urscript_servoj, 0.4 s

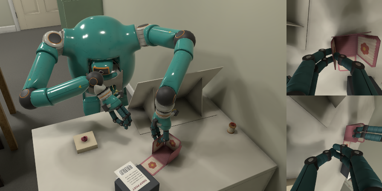R joints 83 39 -49 115 51 -78 36, 515 53 88, 44 47 -76, 51 57 65, 0, tips 0 -4 144, 12 4 146, -12 4 146. L joints 128 51 -114 71 -57 71 57, 605 180 68, -5 -3 -100, 93 37 -5, 0, tips 0 6 145, 12 -10 146, -12 -5 146. Torso joints 407. Base. Camera 1301 -62 854, -77 19 -61, 21 98 2
servoj([1.4502, 0.6766, -0.8556, 2.0147, 0.8847, -1.3617, 0.6319]) # right
rq_move(255) # right
set_thumb([0.000, -0.004, 0.144]) # right
set_index([0.012, 0.004, 0.146]) # right
set_middle([-0.012, 0.004, 0.146]) # right
servoj([2.2276, 0.8883, -1.9941, 1.2401, -0.9934, 1.2385, 0.9938]) # left
rq_move(255) # left
set_thumb([0.000, 0.006, 0.145]) # left
set_index([0.012, -0.010, 0.146]) # left
set_middle([-0.012, -0.005, 0.146]) # left
set_torso([0.407])
set_base([0.000, 0.000, 0.0000])

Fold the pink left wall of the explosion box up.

servoj([1.4514, 0.6764, -0.8555, 2.0152, 0.8844, -1.3628, 0.6328]) # right
set_thumb([0.000, -0.003, 0.143]) # right
set_index([0.012, 0.004, 0.145]) # right
set_middle([-0.012, 0.003, 0.146]) # right
servoj([2.2278, 0.9944, -1.9525, 1.3989, -1.1185, 1.1965, 0.4444]) # left
rq_move(254) # left
set_thumb([0.000, -0.009, 0.137]) # left
set_index([0.012, 0.001, 0.142]) # left
set_middle([-0.012, 0.008, 0.140]) # left
set_base([0.000, 0.000, 0.0001])
